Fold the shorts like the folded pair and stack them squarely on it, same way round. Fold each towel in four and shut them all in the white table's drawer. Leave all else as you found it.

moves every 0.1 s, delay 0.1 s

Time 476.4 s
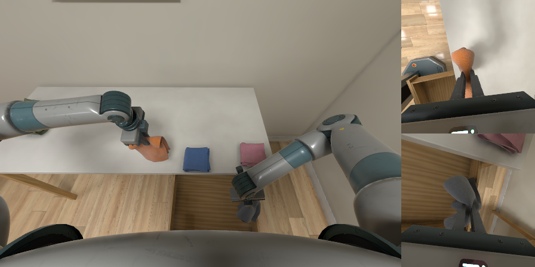C556 R562706288530595500595470500014e612604316 L446650337500598520500480598015e365580300 E500555

hold
hold
hold
hold
hold
hold
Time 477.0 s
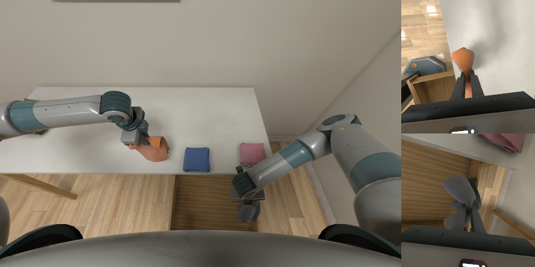C556 R562706288530595500595470500014e612604316 L446650337500598520500480598015e365580300 E500555

hold
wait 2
R495499500
R490500500
R485500500
R484500499
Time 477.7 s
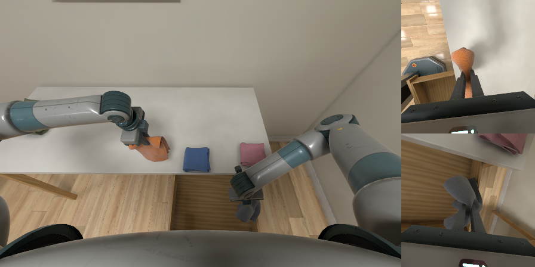C556 R559706288531595500595469500014e609605317 L446650337500598520500480598015e365580300 E500555

R483500499
R484500499
R489500499
hold
hold
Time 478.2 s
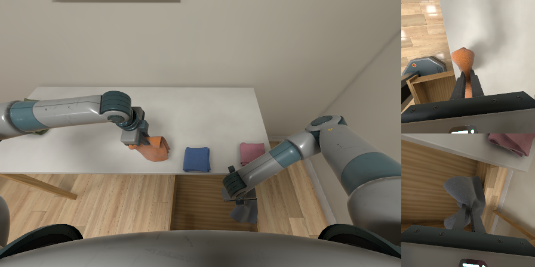C556 R554706288531595500595469500014e604608318 L446650337500598520500480598015e365580300 E500555

hold
hold
hold
R500500500
hold
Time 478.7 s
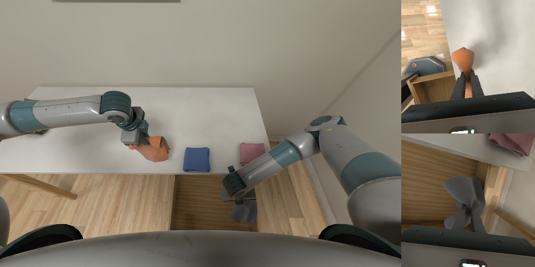C556 R554706288530595500595470500014e604608318 L446650337500598520500480598015e365580300 E500555

hold
hold
hold
hold
hold
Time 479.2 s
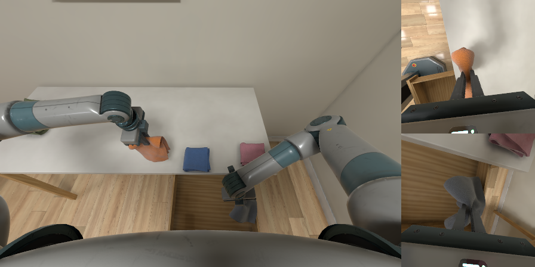C556 R553706288530595500595470500014e604608318 L446650337500598520500480598015e365580300 E500555

hold
hold
hold
R500499499
R494500499e492500503
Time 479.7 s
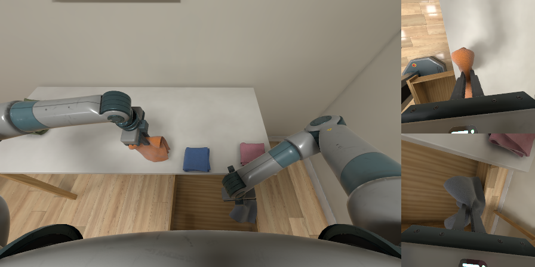C556 R553706288530595500595470500014e604608318 L446650337500598520500480598015e365580300 E500555

R488502499e486502505
R482503499
R480503499
R480503499
R481503499
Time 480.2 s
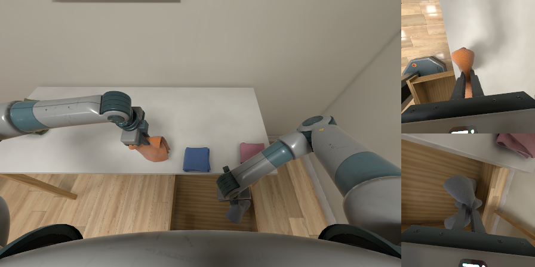C556 R547708288531595500595469500014e598610319 L446650337500598520500480598015e365580300 E500555

R487502499
hold
hold
hold
hold
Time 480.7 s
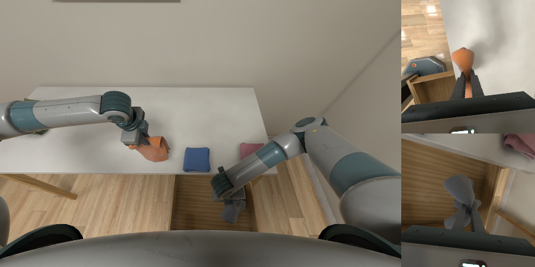C556 R544708288530595500595470500014e595612320 L446650337500598520500480598015e365580300 E500555

hold
hold
hold
hold
hold
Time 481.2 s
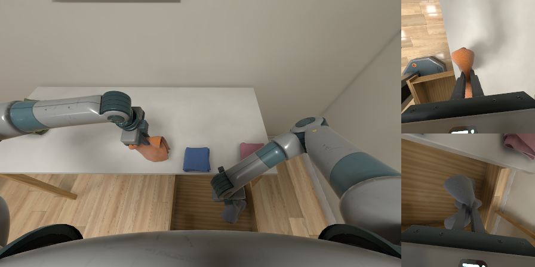C556 R544708288530595500595470500014e595612319 L446650337500598520500480598015e365580300 E500555

hold
hold
hold
hold
hold
